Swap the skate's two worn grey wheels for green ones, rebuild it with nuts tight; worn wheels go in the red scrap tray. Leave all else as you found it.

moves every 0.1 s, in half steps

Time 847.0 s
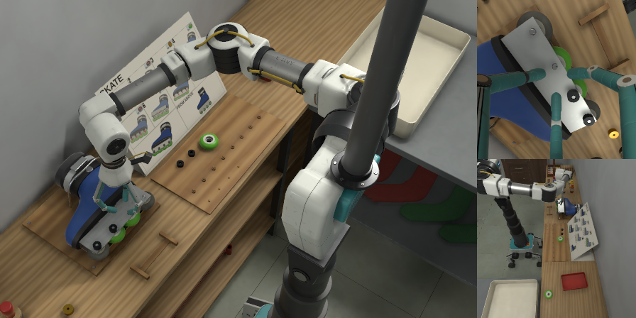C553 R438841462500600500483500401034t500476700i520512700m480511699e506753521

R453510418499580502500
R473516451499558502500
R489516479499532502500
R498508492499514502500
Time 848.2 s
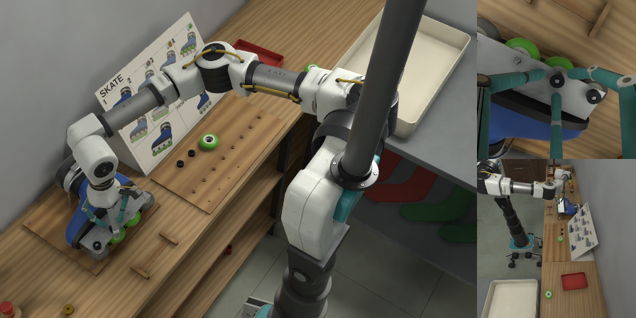C553 R433848454500600501437501422034t500476700i520512700m480511699e500758510

R502508497
hold
Rt500503500i497498500m502499500
Rt500506500i495497500m504498500
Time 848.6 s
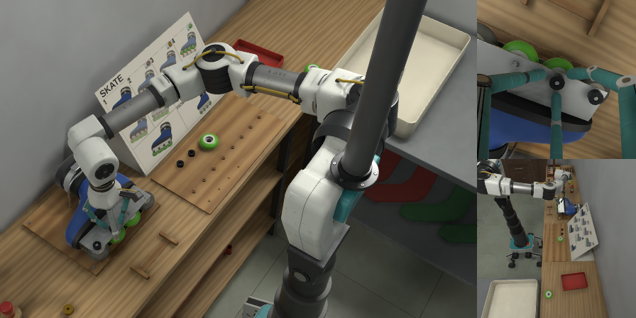C553 R433849454500600501435501424031t500478700i519511700m481511699e500759510

Rm504498500
Rt500506500i495497500m504498500
Rt500506500i495497500m504498500
Rt500506500i495497500m504498500
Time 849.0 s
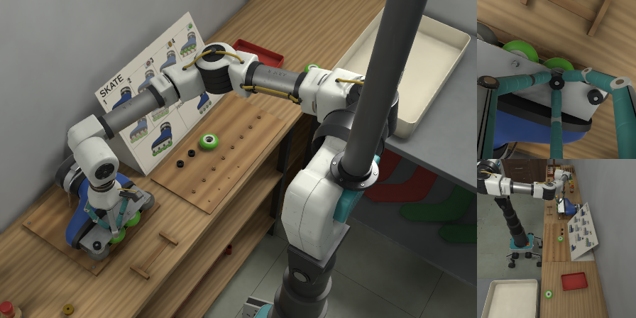C553 R433849454500600501435501424018t500486700i513508700m486508700e500759510

Rt500501500i499500500m504498500
Rt500505498i494496497m505497498
Rt500512496i486492494m513493495
Rt500513495i484491493m515492494
hold
hold
Rm514491494
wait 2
R499498497500484500500
R499500497500468500500
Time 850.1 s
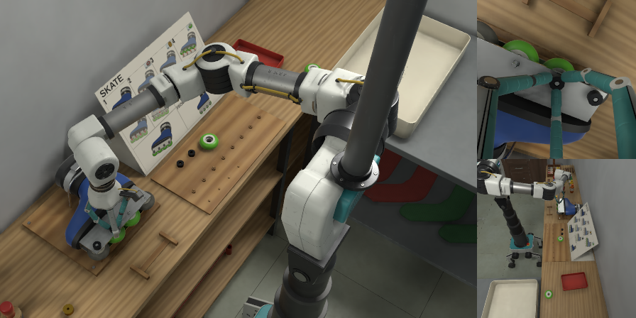C553 R433849454500600501439501421016t500487699i512507699m486507699e500759510

R499500497500456500500
R499498497500454500500t500514495i484490493m517492493
R499498497500460500500t500515495i483488493m520492492
R499498497500468500500t500517494i481486492m522492491
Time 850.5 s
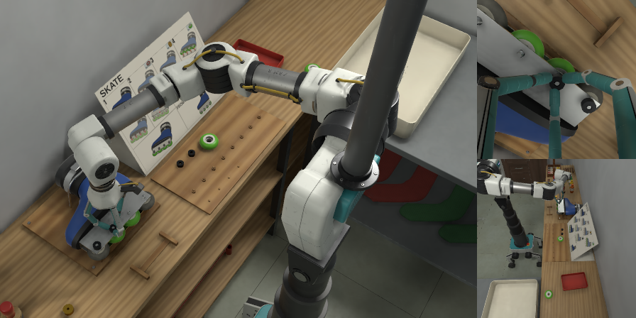C553 R433849454500600500461500408015t500487699i511509699m486505699e500759510

R499498497500474500500t500514495i484486493m519495493
R502498497500476500500t500511496i488487494m516498495
R502498497500476500500i488486494
R502498497500476500500t500513496i486484493m519498494
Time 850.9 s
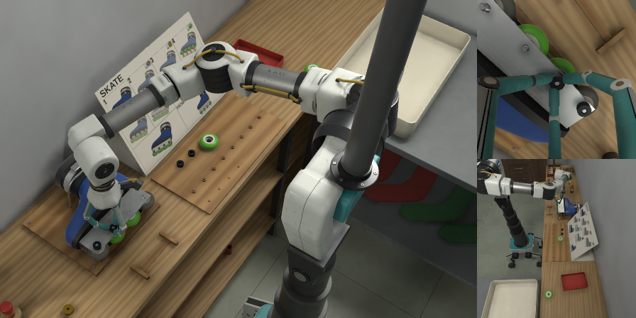C553 R433849454500600500474500403015t500487699i511510699m486504699e500759510

R500498496500476500500t500515495i485482492m522498493
R500498496500476500500t500516494i483480491m524498492
R502498497500476500500i484479491
R502498497500476500500i485478491m524500492
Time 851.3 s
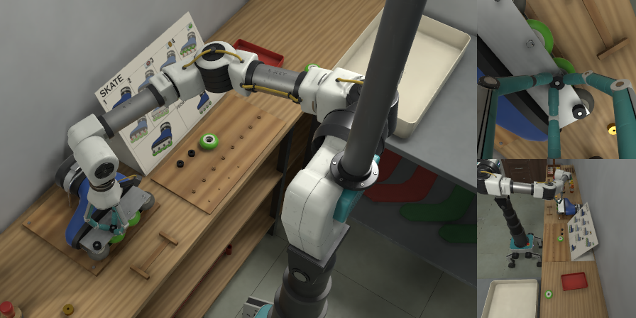C553 R433849454500600500488500401015t500488699i510511699m486503698e500759510

R502498497500476500500i485477491m525501492
R502498497500476500500i486476491m525502492
R502498497500476500500
R502498497500476500500i487474490m526504492
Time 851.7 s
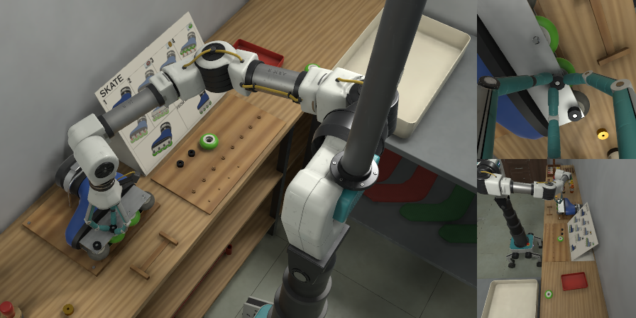C553 R433849454500600500502500400015t500488699i510511699m486503698e500758511

R503498495503476499500
R503498495503476499500
R503498495500476500500
R504498498500476500500
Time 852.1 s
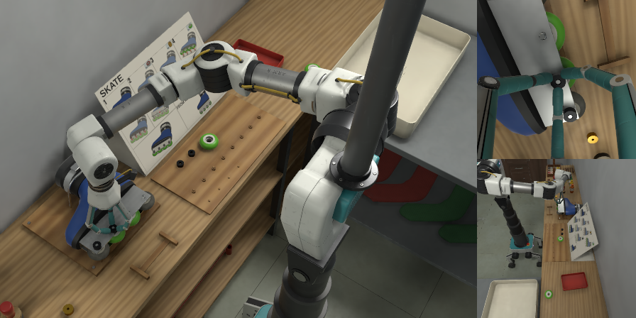C553 R432849454500600500516500401016t500488699i518501699m492511698e499758510

R507498497500476500500i480483491m521498493
R509498496501476498500i474492491m514491494
R510498495501476498500i483506497m511482494
R510498495501476498500m510481494
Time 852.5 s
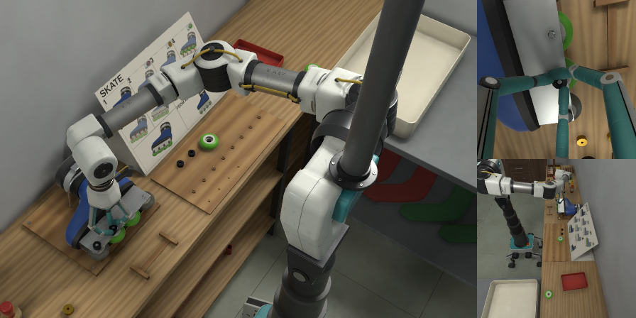C553 R432849454499600501529501404014t500490698i508489695m495514698e500758510

R510500495501476498500
R508500495499478497500m512481492
R508500495499484497500
Rm513480492
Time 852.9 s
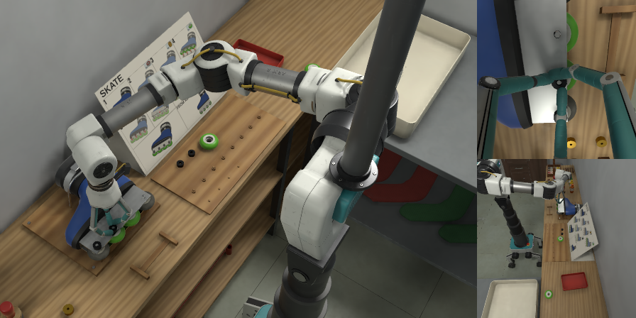C553 R432849454500600500541500409013t500489698i508489695m493513699e499758510

hold
Rm514479492
R508500495500500500500
Rt501514495m513478491
hold
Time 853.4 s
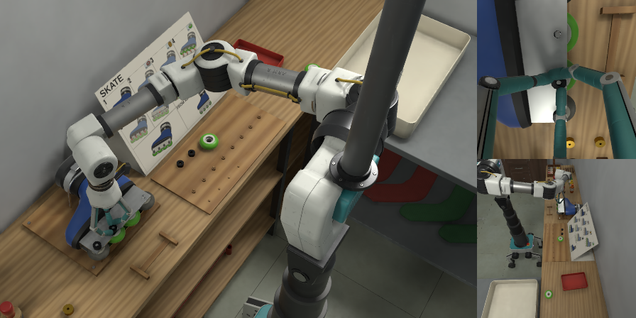C553 R432849454500600500541500409014t500489698i508489695m492512699e500758510

Rt501511497i488504497m510483494
R508498495t500504499i496502499m504495498
Rt500500499i500501500m500501500
R507496497t500499499i501501500m500501500
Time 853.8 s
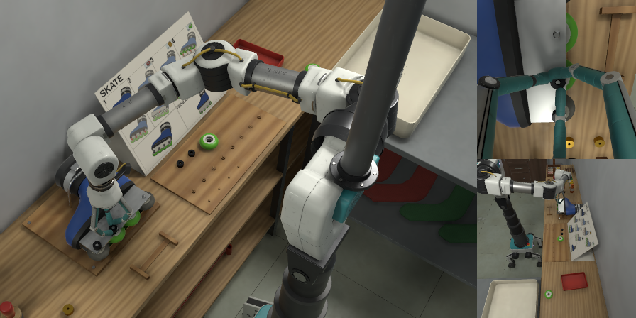C553 R433849454500600500541500409016t500487699i509489695m491512699e500758511

Rt500499499i501502500m499501500
Rt500499500i501502500m499501500
Rt500496500i505507501m495502500
Rt500489501i511515503m490502500
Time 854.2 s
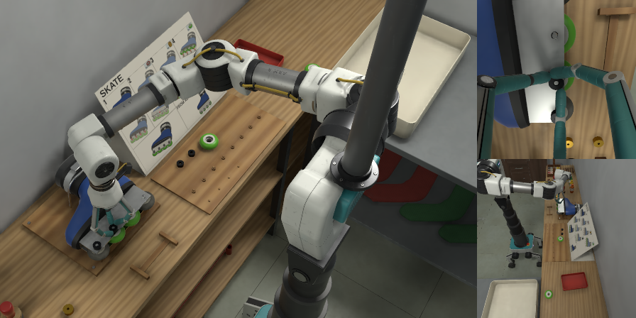C553 R433849454500600500541500409020t500484699i512492695m488514699e500757511

Ri510517504m491500500
Rt500495501i506513503m495498500
Ri502507501m498498500
Rt500501500
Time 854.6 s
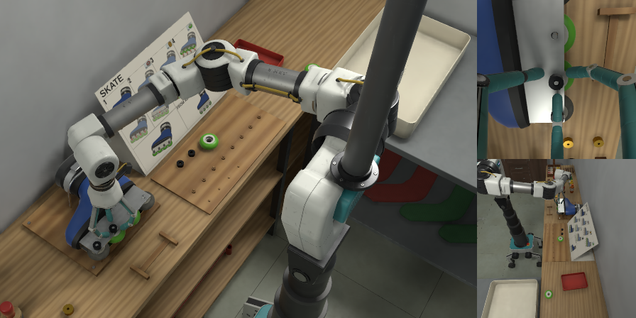C553 R433849454500600500541500409036t500474700i521510699m479513699e500757511

Ri500502501
hold
Ri500501500
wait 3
Rt500503500i498499500m502498500
Rt500505500i496498500m504497500
Rt500505500
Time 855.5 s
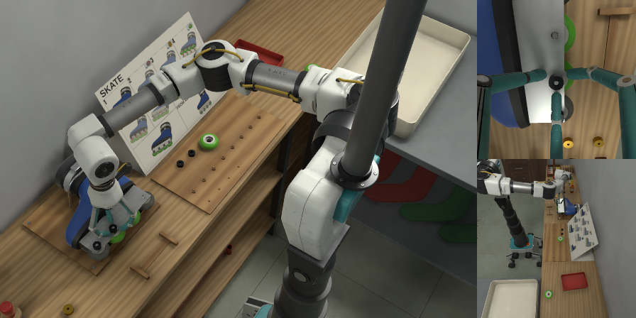C553 R433849454500600500541500409030t500479699i519511699m482511699e500757511

Rt500505500i496498500m504498500
Rt500505500i496498500m504498500
Rt500505500i496498500m504498500
Rt500505500i496498500m504498500
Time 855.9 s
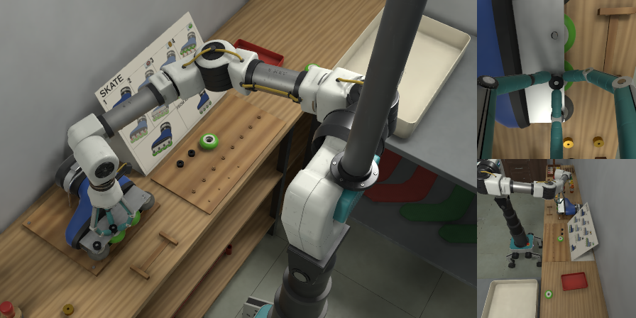C553 R433849454500600500541500409020t500485700i514508699m485509699e500757511

Rt500501500i496498500m499500500
Ri501500500m499500500
Rt500505498i496497498m506496498
Rt500510497i491494496m512493496
Rt500506498i494497498m507496498
Rt500506498i493496498m507495497
Rt500507498i492495498m509494497
Rt500508498i491494497
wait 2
R500498496500452500500
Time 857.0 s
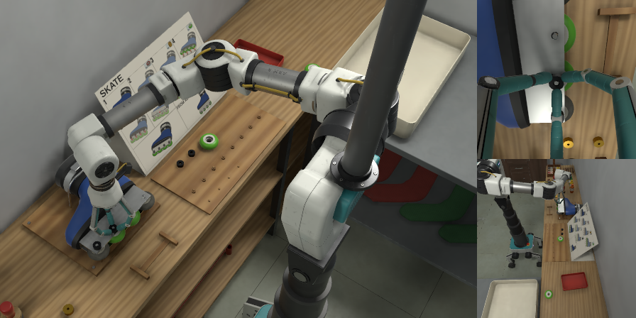C553 R433849454500600500542500409017t500486699i512507699m486508699e500757511

R500498496500406500500
R500498496500370500500
R500498496500362500500
R500498496500360500500t500509497m511495496
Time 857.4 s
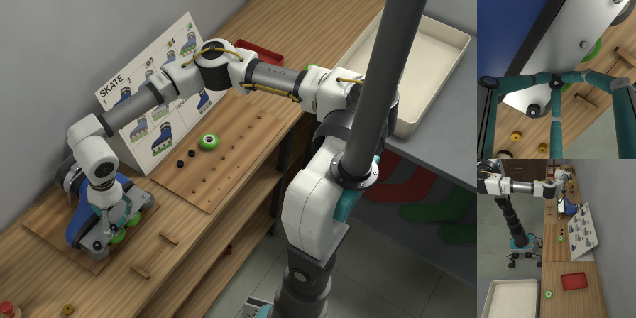C553 R433849454500600500592500461017t500486700i512507699m486507699e499757510

R500498496500358500500t500510496i490493496m512494496
R502498497500358500500t500511496i489492495m513493495
R502498497500358500500t500512496i488492495m514493495
R502498497500360500500
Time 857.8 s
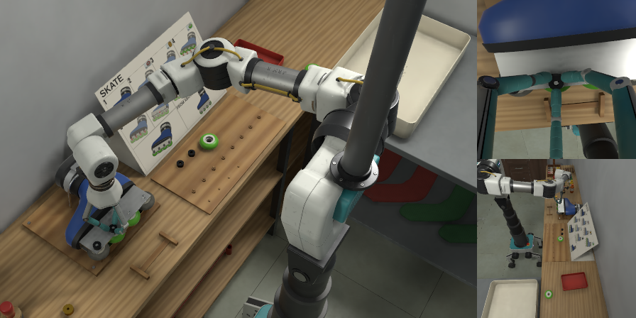C553 R433849454500600500590500544016t500486699i512507699m486507699e499756510

R502498497500360500500
R504498498500360500500
R504498498500358500500
R504498498500358500500
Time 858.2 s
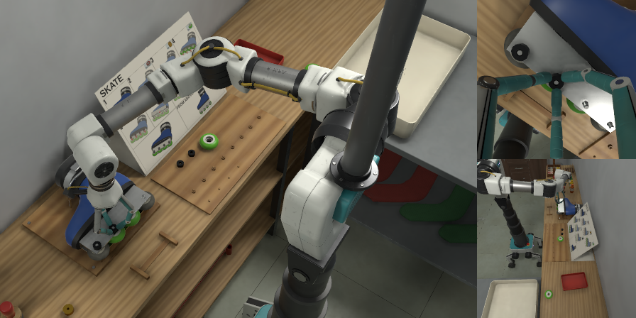C553 R433849454500600500527500596016t500486699i512507699m487508699e499755510

R504498498501358498500
R503498499501358498500
R503498499501358498500
R503498499500360500500
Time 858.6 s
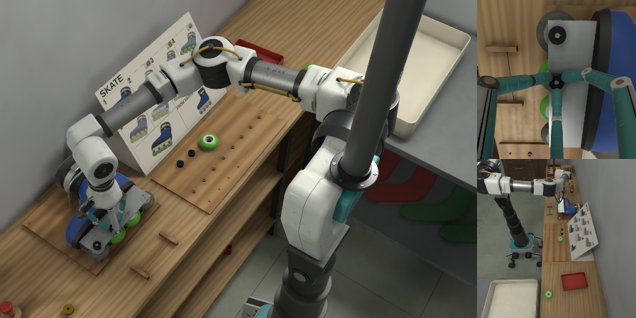C553 R433849454500600500446500584016t500486699i513507699m487508699e499754510

R503498499500360500500
R503498499500360500500i488491495m512491495
R502498501500358500500t500508497i491493496m509493496
R502498501500358500500t500503499i497498499m503498499
